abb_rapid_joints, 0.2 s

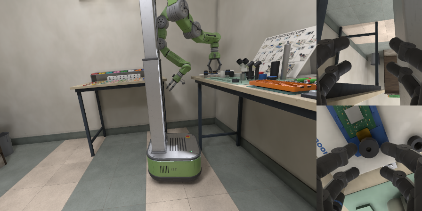R joints -47 2 41 47 145 109 -155, 388 134 873, 0 0 -100, 97 -23 0, 29, tips 18 -22 147, 18 22 146, -18 22 146, -18 -22 146. L joints -9 -44 24 73 144 115 -126, -11 204 733, -67 7 -74, -10 -99 0, 49, tips 18 33 147, 18 -33 146, -18 -33 146, -18 33 146. Torso joints 841. Base. Camera 42 -1208 943, -12 96 -26, 99 10 -8
T_ROB_R: MoveAbsJ [-47.1,1.7,41.3,46.9,144.9,109.0,-154.9], vmax, fine, tool0;
T_ROB_R: g_MoveTo 28.6;
T_ROB_R: Set_thumb [18.2,-22.1,146.9];
T_ROB_R: Set_index [18.4,22.5,146.4];
T_ROB_R: Set_middle [-18.4,22.5,146.3];
T_ROB_R: Set_ring [-18.4,-22.2,146.3];
T_ROB_L: MoveAbsJ [-9.0,-44.0,23.5,72.5,143.6,115.4,-125.9], vmax, fine, tool0;
T_ROB_L: g_MoveTo 49.4;
T_ROB_L: Set_thumb [18.4,32.6,146.7];
T_ROB_L: Set_index [18.4,-32.7,146.5];
T_ROB_L: Set_middle [-18.4,-32.7,146.5];
T_ROB_L: Set_ring [-18.4,32.7,146.5];
Set_torso [840.8];
Set_base [0.0,0.0,0.0];

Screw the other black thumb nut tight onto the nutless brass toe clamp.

T_ROB_R: MoveAbsJ [-46.9,1.7,41.7,46.2,145.1,108.6,-161.3], vmax, fine, tool0;
T_ROB_R: g_MoveTo 28.0;
T_ROB_R: Set_thumb [18.2,-22.0,146.9];
T_ROB_R: Set_index [18.4,22.6,146.3];
T_ROB_R: Set_middle [-18.4,22.0,146.3];
T_ROB_R: Set_ring [-18.4,-21.6,146.5];
T_ROB_L: g_MoveTo 49.8;
T_ROB_L: Set_thumb [18.4,32.6,146.8];
T_ROB_L: Set_index [18.4,-33.5,146.7];
T_ROB_L: Set_middle [-18.4,-33.5,146.7];
T_ROB_L: Set_ring [-18.4,32.2,146.7];
Set_base [-0.1,-0.1,0.0];
